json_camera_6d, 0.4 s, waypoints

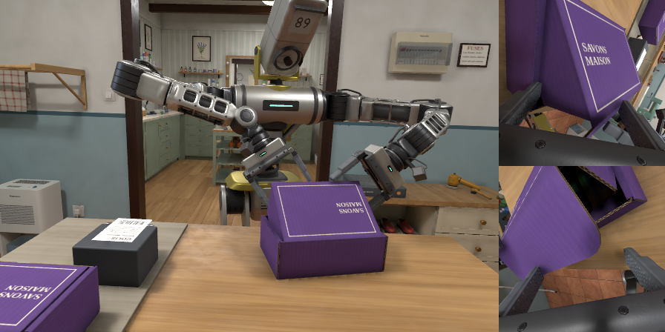R 95 59 829, 53 85 -7, -83 53 19, 110. L 232 68 772, -78 63 -1, -60 -75 -27, 106. Base. Camera 355, 3 -98 -21
{"right": {"position": [0.095, 0.059, 0.829], "rotation": [-0.196, 0.043, -0.980, -0.826, 0.531, 0.189], "gripper": 0.110}, "left": {"position": [0.232, 0.068, 0.772], "rotation": [0.180, 0.207, -0.962, -0.599, -0.752, -0.274], "gripper": 0.106}, "base": [0.000, 0.000, 0.000]}

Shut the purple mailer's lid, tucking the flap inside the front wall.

{"right": {"position": [0.103, 0.105, 0.808], "rotation": [-0.203, 0.054, -0.978, -0.827, 0.524, 0.201], "gripper": 0.110}, "left": {"position": [0.232, 0.080, 0.774], "rotation": [0.178, 0.210, -0.961, -0.598, -0.752, -0.276], "gripper": 0.110}, "base": [0.000, 0.000, 0.000]}
